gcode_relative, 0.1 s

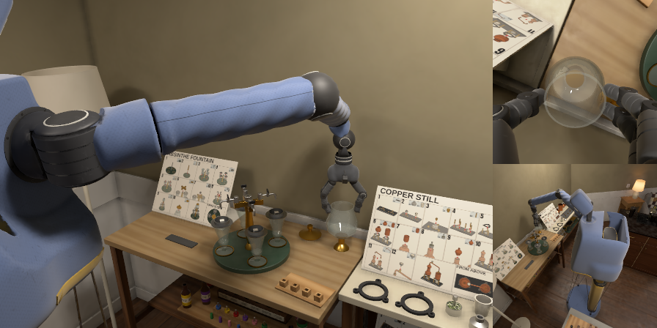R 878 -655 176, -1 0 -100, -17 98 0, 81, tips 0 -53 177, 15 51 178, -15 50 178. Base. Camera -539 -864 891, 87 36 -35, 36 -93 -6

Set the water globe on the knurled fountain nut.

G91 G1 X0.0 Y0.0 Z0.0 A0.0 B0.0 C0.0 S63.2
M100 (thumb) 0.0 10.3 -1.5
M100 (index) 0.0 -8.0 -0.5
M100 (middle) 0.0 -7.6 -0.5
